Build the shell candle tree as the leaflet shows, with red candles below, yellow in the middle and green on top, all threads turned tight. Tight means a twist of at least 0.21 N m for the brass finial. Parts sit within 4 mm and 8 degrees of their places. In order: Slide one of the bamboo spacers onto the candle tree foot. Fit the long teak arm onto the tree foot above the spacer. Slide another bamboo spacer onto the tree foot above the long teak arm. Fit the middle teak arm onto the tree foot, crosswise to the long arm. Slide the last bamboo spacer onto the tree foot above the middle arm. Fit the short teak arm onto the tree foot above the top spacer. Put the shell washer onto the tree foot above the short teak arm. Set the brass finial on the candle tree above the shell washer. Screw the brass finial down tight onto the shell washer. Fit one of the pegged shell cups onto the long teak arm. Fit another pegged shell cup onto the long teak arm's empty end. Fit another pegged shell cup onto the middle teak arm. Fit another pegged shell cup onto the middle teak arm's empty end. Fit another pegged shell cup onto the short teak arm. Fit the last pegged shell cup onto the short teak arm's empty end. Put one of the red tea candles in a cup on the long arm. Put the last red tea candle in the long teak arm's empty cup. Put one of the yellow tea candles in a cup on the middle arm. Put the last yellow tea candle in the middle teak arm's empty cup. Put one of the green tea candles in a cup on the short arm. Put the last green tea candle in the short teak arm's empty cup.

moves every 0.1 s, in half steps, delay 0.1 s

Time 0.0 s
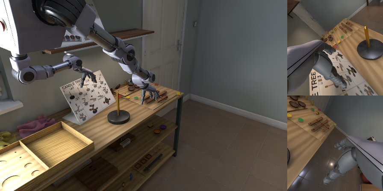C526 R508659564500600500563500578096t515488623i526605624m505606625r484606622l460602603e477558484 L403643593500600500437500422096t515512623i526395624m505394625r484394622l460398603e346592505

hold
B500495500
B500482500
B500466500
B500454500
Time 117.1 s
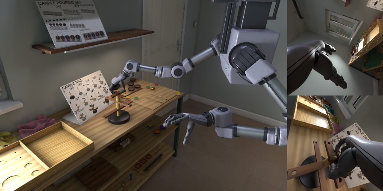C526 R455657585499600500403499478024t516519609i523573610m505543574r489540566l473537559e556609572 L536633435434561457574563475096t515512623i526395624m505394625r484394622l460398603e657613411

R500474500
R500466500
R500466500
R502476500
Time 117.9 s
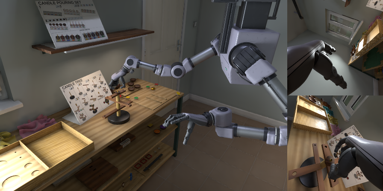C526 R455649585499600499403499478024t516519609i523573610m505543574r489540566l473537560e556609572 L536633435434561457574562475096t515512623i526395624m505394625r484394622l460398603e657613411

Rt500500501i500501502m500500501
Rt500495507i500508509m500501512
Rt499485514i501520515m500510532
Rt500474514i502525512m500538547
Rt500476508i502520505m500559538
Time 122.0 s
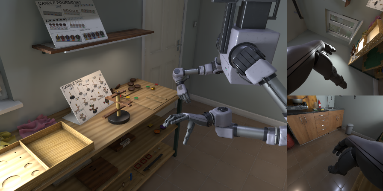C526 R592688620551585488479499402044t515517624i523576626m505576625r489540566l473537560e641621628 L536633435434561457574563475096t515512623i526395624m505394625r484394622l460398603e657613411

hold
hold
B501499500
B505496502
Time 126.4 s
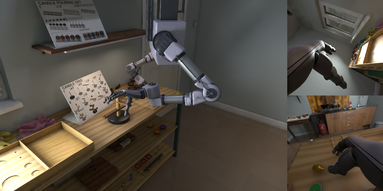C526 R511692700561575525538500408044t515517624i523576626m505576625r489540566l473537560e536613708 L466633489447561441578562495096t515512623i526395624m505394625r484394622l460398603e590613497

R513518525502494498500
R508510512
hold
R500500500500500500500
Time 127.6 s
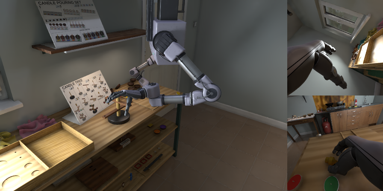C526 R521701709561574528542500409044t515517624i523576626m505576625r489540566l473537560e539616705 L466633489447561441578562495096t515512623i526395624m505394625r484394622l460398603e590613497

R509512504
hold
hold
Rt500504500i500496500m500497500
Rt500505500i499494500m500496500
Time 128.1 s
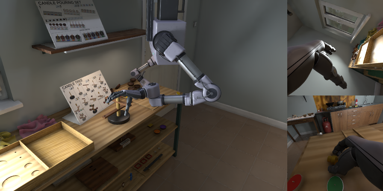C526 R523703710561574528542500409044t515517624i523576626m505576625r489540566l473537560e540618703 L466633489447561441578563495096t515512623i526395624m505394625r484394622l460398603e590613497

Rt500505500
R500502502t500505500i499494500m500496500
Rt500504500i499494500m500496500
Rt500504500i499494500
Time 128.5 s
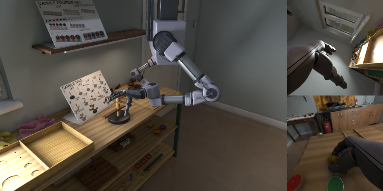C526 R523703710561574528542500409034t515523625i522569626m505574625r489540566l473537560e540618703 L466633489447561441578563495096t515512623i526395624m505394625r484394622l460398603e590613497

Rt500505500i499494500m500496501
Rt500500499i500499500m500496501
Rm500495500
Rt500499500m500494500
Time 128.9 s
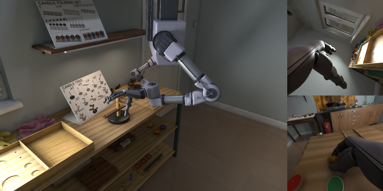C526 R523703710561574528542499409029t515525625i522565626m505572626r489540566l473537560e540618703 L466633489447561441578563495096t515512623i526395624m505394625r484394622l460398603e590613497

hold
Rm500495500
Rm500494500
hold
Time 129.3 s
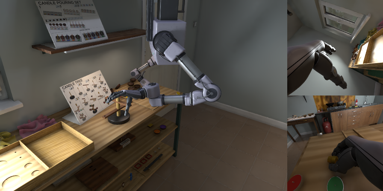C526 R523703710561574528542499409028t515523625i522565626m505568626r489540566l473537560e540618703 L467633489447561441578562495096t515512623i526395624m505394625r484394622l460398603e590613497

Rm500494500
Rm500494500
hold
Rt500505499i500497499m500498499
Rt501509498i500495499m500496498r500500499l500500499
Rt501513497i499493498m500494497r500500497l500500497
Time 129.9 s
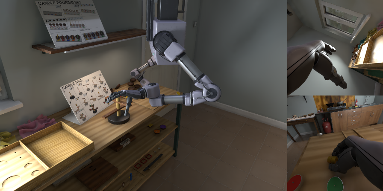C526 R523703710561574528542499409026t515523625i522565626m505565626r489540566l473537560e540618703 L467633489447561441578562495096t515512623i526395624m505394625r484394622l460398603e590613497

R500496502t501513497m500493497
R498486502m500493498r500500497
R500474502t501510498i500496499m500494498r500500497l500500498
R500470500t501508498i500497499l500500498
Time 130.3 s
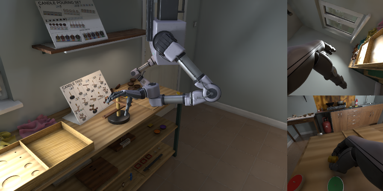C526 R523702710561574528542500409023t515526624i522563625m505565625r489540563l473537557e540616704 L466633489447561441578563495096t515512623i526395624m505394625r484394622l460398603e590613497

R500474500t501509498i500496499r500500497l500500498
Rt501510498r500501497l500500498
Rt501511498i500495499l500501498
Rt501512498m500493498r500501498l500501498
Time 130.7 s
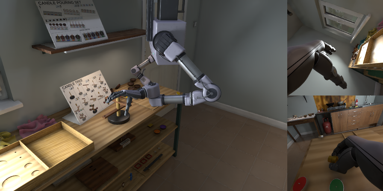C526 R523697710561574529542500409023t515526624i522563625m505565625r489540559l473537555e540611709 L466633489447561441578563495096t515512623i526395624m505394625r484394622l460398603e590613497

Rr500501498l500501498
R497492493t501512497l500501498
R494480482r500501499
R489472467
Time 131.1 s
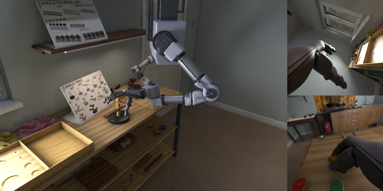C526 R523697709561574528542500409023t515526625i522563625m505565626r488542557l473539552e540610709 L466633489447561441578563495096t515512623i526395624m505394625r484394622l460398603e590613497

R483470447
R479476443l500501499
R484484452
R490490471
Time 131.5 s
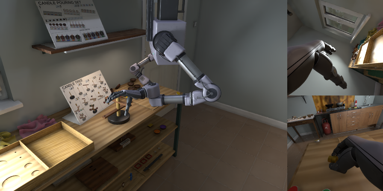C526 R520691700560574529543500410023t515526624i522563625m505565626r488542556l472539551e541608710 L466633489447561441578563495096t515512623i526395624m505394625r484394622l460398603e590613498

R497494487
hold
hold
hold
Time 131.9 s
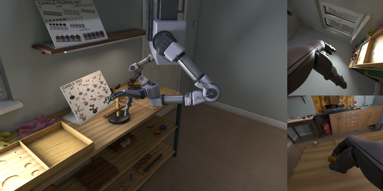C526 R518689696561574529542500409023t515526624i522563625m505565626r488542556l472540551e541609709 L466633489447561441578563495096t515512623i526395624m505394625r484394622l460398603e590613498

hold
hold
R500500500
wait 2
R500500500 B499502500
B496507500
B492514500
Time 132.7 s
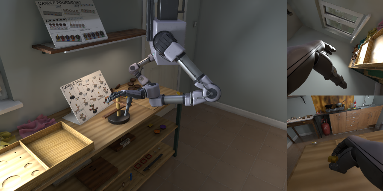C526 R519689695561574528542500409023t515526624i522563625m505565626r488542556l472540551e541610709 L467633489447561441578563495096t515512623i526395624m505394625r484394622l460398603e590613497

B487521500
B483529500
B479535500
B476542500
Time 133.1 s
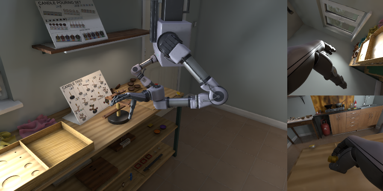C526 R526689686561574528542500409023t515526624i522563625m505565626r488542556l472540551e547610701 L474633480447561441578563495096t515512623i526395624m505394625r484394622l460398603e596613490

B473546500
B471551500
B468555500
B465559500
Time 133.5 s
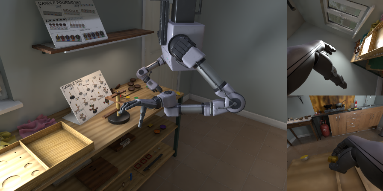C526 R540689667561574528542500409023t515526624i522563625m505565626r488542556l472540551e561610683 L488633461447561441578563495096t515512623i526395624m505394625r484394622l460398603e609613471

B464560500
B464561500
B464562500
B465561500
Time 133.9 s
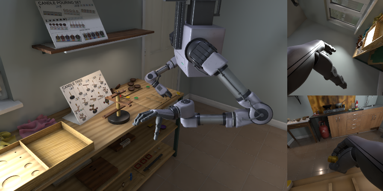C526 R558690642561574528542500409023t515526624i522563625m505565626r488542556l472540551e578610659 L506633436447561441578563495096t515512623i526395624m505394625r484394622l460398603e627613447

B466559500
B468555500
B469552500
B471549500
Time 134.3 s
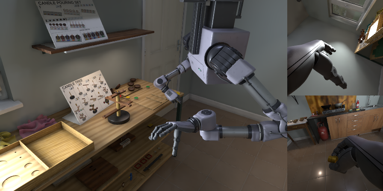C526 R575690619561574528542500409023t515526624i522563625m505565626r488542556l472540551e596610635 L523633412447561441578562495096t515512623i526395624m505394625r484394622l460398603e644613423

B474544500
B478539500
B481533500
Rt500511497 B485526500
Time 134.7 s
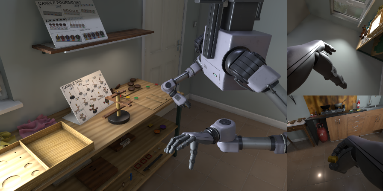C526 R588690601561574528542500409023t515526624i522563625m505565626r488542556l472540551e609610617 L536633395447561441578562495096t515512623i526395624m505394625r484394622l460398603e658613405

B489519500
B493511500
hold
hold
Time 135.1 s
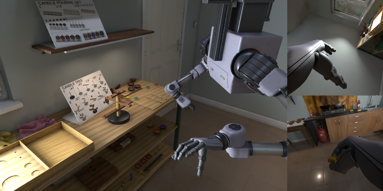C526 R593690595561574528542500409023t514526624i522563625m505565626r488542556l472540551e615610609 L541633388447561441578563495096t515512623i526395624m505394625r484394622l460398603e664613397

hold
hold
hold
hold
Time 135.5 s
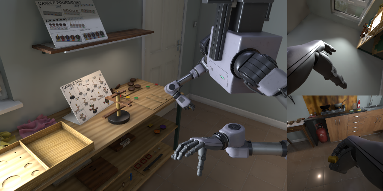C526 R593690595561574528542500409023t514526624i522562625m505565626r488542556l472540551e615610609 L541633389447561441578563495096t515512623i526395624m505394625r484394622l460398603e664613397

R496498497
R486492481
R471486461499502504500
R453478443496506511500
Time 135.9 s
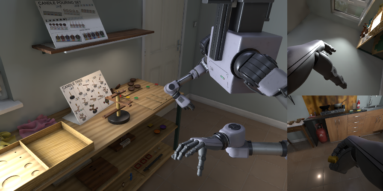C526 R591689592560574528542500409023t514526624i522562625m505565626r488542556l472540551e615611608 L541633389447561441578562495096t515512623i526395624m505394625r484394622l460398603e664613397

R441470432494512517500
R435466431493516523500
R432466435490520529500
R427464440491522531500
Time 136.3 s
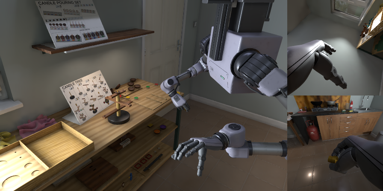C526 R578683578551584520534502406023t514526624i522562625m505565626r488542556l472540551e612610610 L541633389447561441578563495096t515512623i526395624m505394625r484394622l460398603e664613397

R424464443491522531500
R422464445493520533500
R421464451495520534500
R417462456495522536500
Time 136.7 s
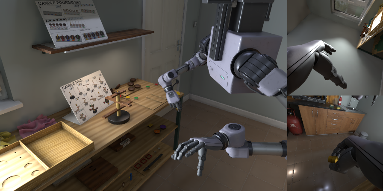C526 R561675565533594510519503402023t514526624i522562625m505565626r488542556l472540551e605601617 L541633389447561441578563495096t515512623i526395624m505394625r484394622l460398603e664613397

R412462461496522536500
R411464467499522535500t502511497
R411464469499522535500
R409464477501520535500
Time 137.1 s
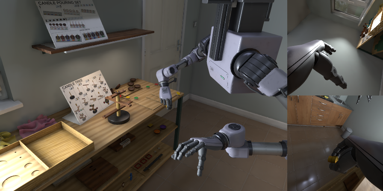C526 R542668557510599505502505400023t515526624i522563625m505565626r488542556l472540551e600595620 L541633389447561441578563495096t515512623i526395624m505394625r484394622l460398603e664613397

R408464483503520533500
R406464488503520533500
R405464494505520536500
R403466504509522535500
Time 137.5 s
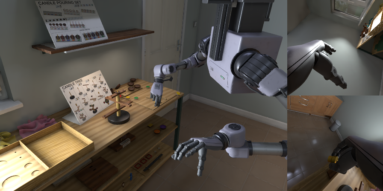C526 R521660554487599507486505401023t515526624i522563625m505564626r488542556l472540551e599604616 L541633389447561441578563495096t515512623i526395624m505394625r484394622l460398603e664613397

R406468509509522533500
R405468515509520535500
R405468523511520535500
R408472528514522532500
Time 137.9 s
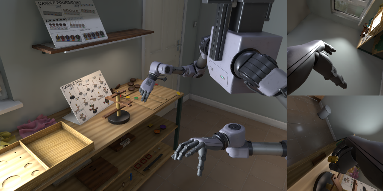C526 R500653557465592516470505405023t515526624i522563625m505564626r488542556l472540551e596620604 L541633389447561441578563495096t515512623i526395624m505394625r484394622l460398603e664613397

R407474532516522532500
R408476538516522532500
R411478545518520530500
R412482551518520530500
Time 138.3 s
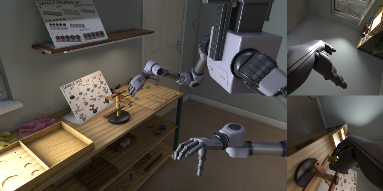C526 R480647564450581532454506411023t516526624i522563625m505564626r488542556l472540551e589631590 L541633389447561441578563495096t515512623i526395624m505394625r484394622l460398603e664613397

R415484554519520528500t499511498i500495498
R418490560516516522500
R426496560513512517500
R445502550
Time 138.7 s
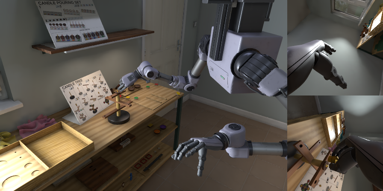C526 R462644577442567546442506418023t515526624i522562625m505564626r488542556l472540551e579635581 L541633389447561441578563495096t515512623i526395624m505394625r484394622l460398603e664613397

R469510532505502505500
R486510516
R497504505
hold
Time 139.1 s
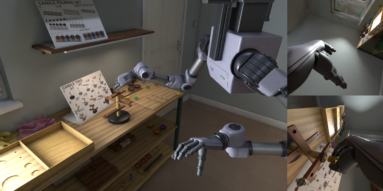C526 R456645583441564549441507420023t514526624i522562625m505564626r488542556l472540551e574634582 L541633389447561441578562495096t515512623i526395624m505394625r484394622l460398603e664613397

hold
R498508502502502500500
R498518502502502502500
R498518502502500502500
R500512502
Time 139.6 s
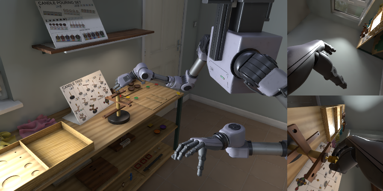C526 R456647583441563550440507420023t514526624i522562625m505564626r488542556l472540551e575635580 L541633389447561441578563495096t515512623i526395624m505394625r484394622l460398603e664613397

R500504500
hold
hold
R500500500500506500500
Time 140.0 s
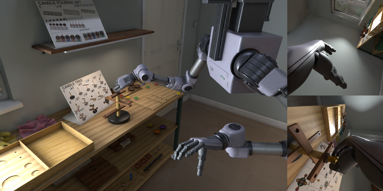C526 R456648583440562550440507420023t514526624i522562625m505564626r488542556l472540551e575635580 L541633389447561441578563495096t515512623i526395624m505394625r484394622l460398603e664613397

R498500498500514500500
R496502497500522500500t502512497m500493497
R496502497500530500500
R496500497500534500500
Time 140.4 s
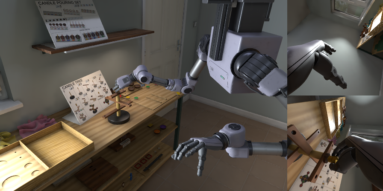C526 R456649583447562557431507428022t514526624i522562625m505564625r488542556l472540551e574637575 L541633389447561441578562495096t515512623i526395624m505394625r484394622l460398603e664613397

R495500497500536500500
R495500497502538500500
R495500497502538500500
R495500497502538500500
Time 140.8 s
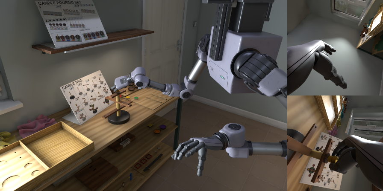C526 R455648583464562569414507449022t515526624i522562625m505564625r488542556l472540551e569640561 L541633389447561441578563495096t515512623i526395624m505394625r484394622l460398603e664613397

R494500499500538500500
R494500499500538500500
R494500499500538500500
R494502499502538500500
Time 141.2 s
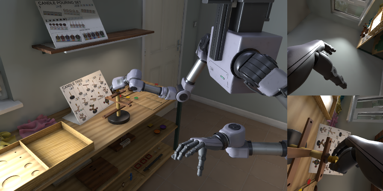C526 R455649583484563576403507475022t515526624i522562625m505564625r488542556l472540551e562639550 L541633389447561441578563495096t515512623i526395624m505394625r484394622l460398603e664613397

R494502499502536500500
R494500499500536498500
R494500501500538500500
R494500501500536500500
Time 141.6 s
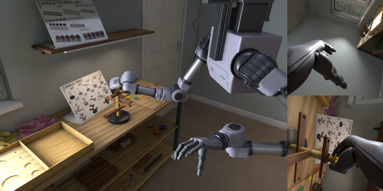C526 R454649583506562578400507502022t515525624i522562625m505564625r488542556l472540551e553636543 L541633389447561441578563495096t515512623i526395624m505394625r484394622l460398603e664613397

R494500501500536500500
R494500501500536500500
R494502501500536500500
R493502503500536500500
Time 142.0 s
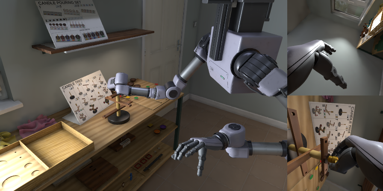C526 R454649583527562573405507529022t514525624i522562625m505564625r488542556l472540551e544630540 L541633389447561441578563495096t515512623i526395624m505394625r484394622l460398603e664613397

R493500503500536500500
R495500503500534500500
R496500501500530500500
R498500502500520500500
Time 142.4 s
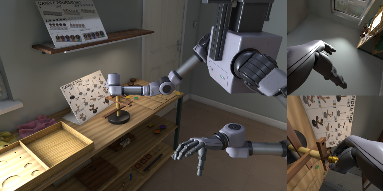C526 R454649583545562564415507553023t514525624i522562625m505564625r488542556l472540551e534622538 L541633389447561441578563495096t515512623i526395624m505394625r484394622l460398603e664613397

R498500502500512500500
R498500500500506500500
hold
Ri500497500m500494498
